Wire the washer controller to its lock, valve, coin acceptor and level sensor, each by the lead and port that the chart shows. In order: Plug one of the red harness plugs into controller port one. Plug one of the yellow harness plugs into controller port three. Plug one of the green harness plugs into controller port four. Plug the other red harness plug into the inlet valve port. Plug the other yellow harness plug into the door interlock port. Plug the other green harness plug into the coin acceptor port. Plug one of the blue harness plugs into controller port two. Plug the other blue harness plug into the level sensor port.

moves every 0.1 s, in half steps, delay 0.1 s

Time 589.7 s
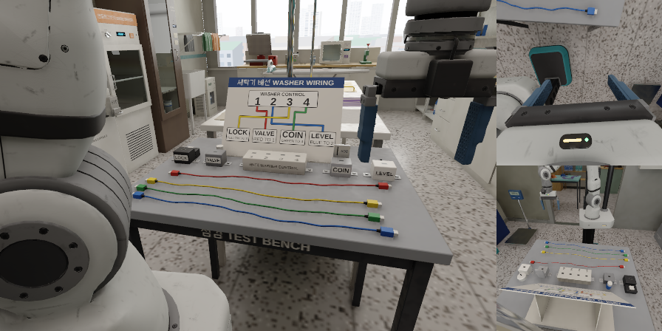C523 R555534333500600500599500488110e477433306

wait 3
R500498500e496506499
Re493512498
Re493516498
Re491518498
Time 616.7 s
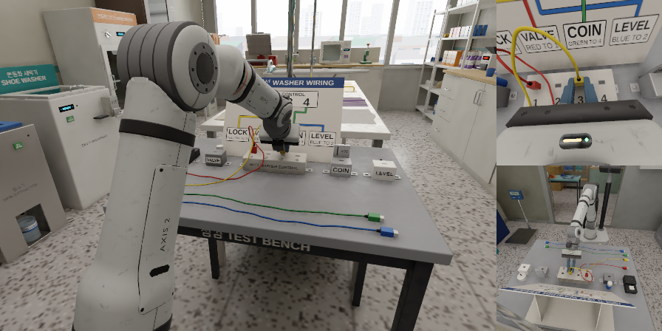C523 R528576458518570570597500475017e479504339

R500522500
R500522500
R500522500
hold
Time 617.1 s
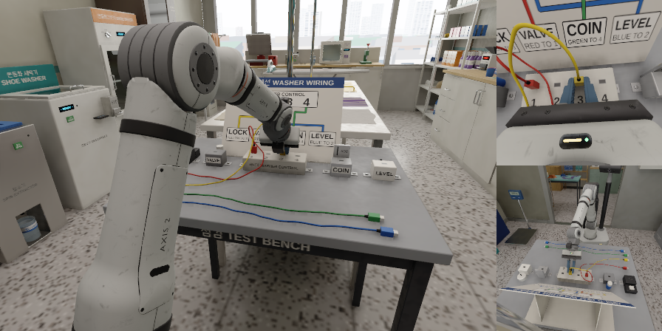C523 R528577458518569570597500475017e479505339

hold
R500506500
R500498500
R500496500
hold
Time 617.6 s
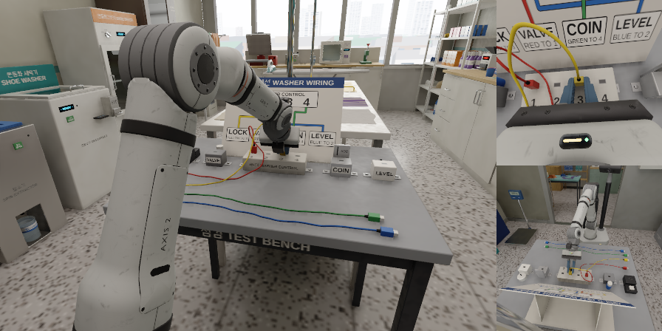C523 R528577458518570569597500475017e479505339

hold
hold
R500498500502500499519
hold
hold
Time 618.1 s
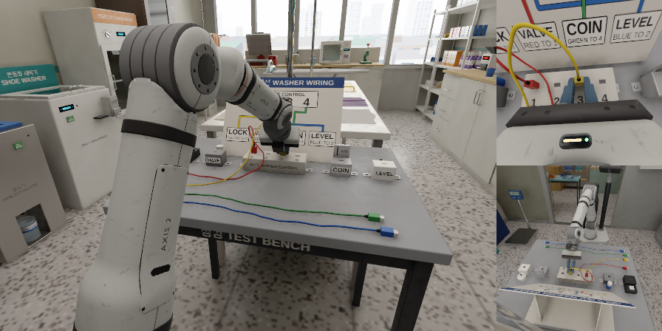C523 R528577458518570569597500475017e479505339

hold
hold
hold
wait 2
R496484485
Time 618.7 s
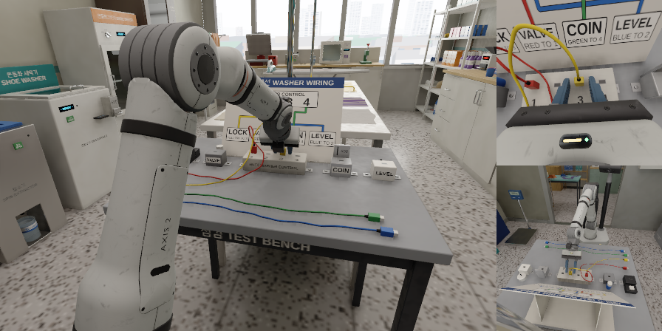C523 R528577458518570569597500475036e479505339

R489466468499502502500
R480444458496506509500
R473438460492512515500
R466434466489518522500
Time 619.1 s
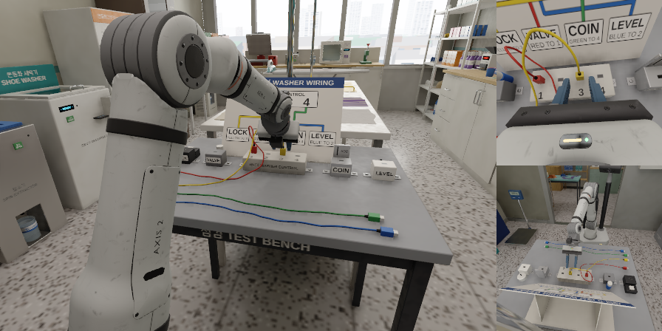C523 R526571453517571568596502473036e477502333

R462436475486520526500
R456442483485522529500
R448446485483522529500
R438454486485522529500
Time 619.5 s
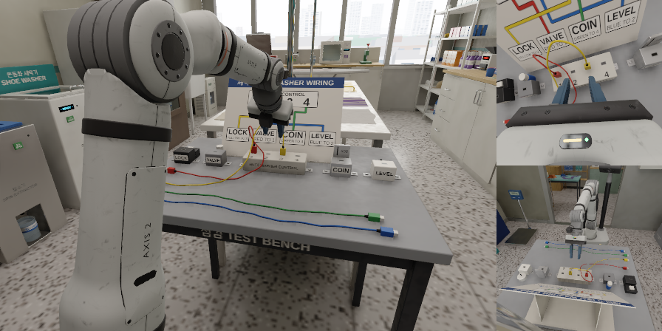C523 R518557447513580559590515459036e473500328

R430468486485522529500
R422480486485522529500
R419488484485522529500
R419494484485522529500
